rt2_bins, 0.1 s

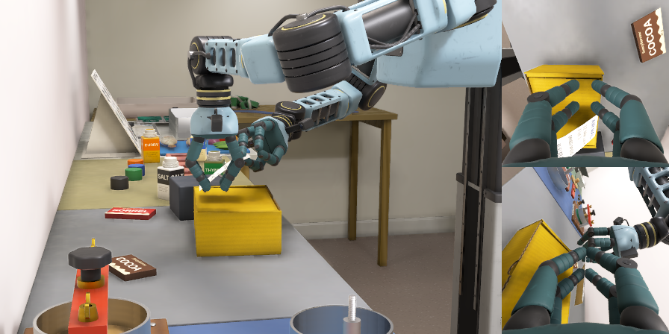R 366 -20 167, 40 90 -18, 38 1 93, 0, tips 18 -5 131, 19 8 130, -19 6 131, -19 -7 131. L 439 75 132, -1 0 -100, 100 4 -1, 16, tips 19 16 131, 19 -16 131, -19 -17 131, -19 16 131. Base. Camera 450 1366 385, -6 -98 -17, -100 6 0

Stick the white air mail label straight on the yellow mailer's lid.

0 127 128 122 127 135 128 255 128 128 128 128 128 128 128 128 128 128 128 128 128 117 128 127 142 128 244 128 127 128 128 129 128 128 128 128 128 128 128 128 128 128
